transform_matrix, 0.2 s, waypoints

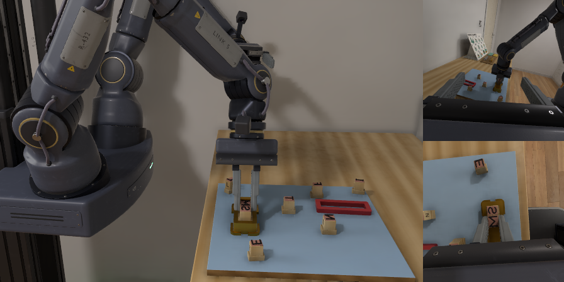R 436 -217 851, 2 -33 -94, -100 -7 0, 19. L 413 119 1058, 28 -96 -7, -96 -28 8, 110. Base. Camera 477 -951 1236, -13 93 -34, 99 14 0
right matrix: 0.062 -0.998 0.022 0.436 -0.942 -0.066 -0.330 -0.217 0.331 -0.001 -0.944 0.851; gripper: 0.019
left matrix: 0.093 -0.957 0.275 0.413 -0.046 -0.280 -0.959 0.119 0.995 0.077 -0.071 1.058; gripper: 0.110
base: 0.000 0.000 0.000

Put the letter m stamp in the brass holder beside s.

right matrix: 0.061 -0.998 0.023 0.436 -0.942 -0.065 -0.330 -0.217 0.331 -0.001 -0.944 0.851; gripper: 0.034
left matrix: 0.092 -0.957 0.276 0.413 -0.047 -0.281 -0.959 0.119 0.995 0.075 -0.071 1.058
